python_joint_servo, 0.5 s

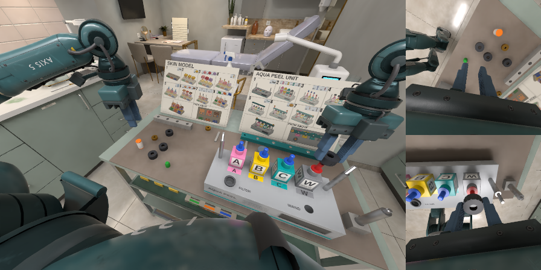R joints 106 44 -94 102 -69 101 -132, 417 -191 211, -17 -3 -98, 20 -98 -1, 37. L joints 115 79 -95 120 -76 105 -28, 349 350 225, 0 0 -100, 94 33 0, 23. Torso joints 405. Base. Camera 107 30 479, 68 26 -68, 36 -93 0
right.servo_j([1.858, 0.761, -1.642, 1.777, -1.209, 1.767, -2.308])
right.gripper.move(0.037)
left.servo_j([2.008, 1.380, -1.655, 2.091, -1.325, 1.828, -0.494])
left.gripper.move(0.023)
torso.move(0.405)
base.move(0.000, 0.000, 0.000)

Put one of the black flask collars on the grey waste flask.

right.servo_j([1.813, 0.768, -1.655, 1.802, -1.258, 1.730, -2.352])
right.gripper.move(0.029)
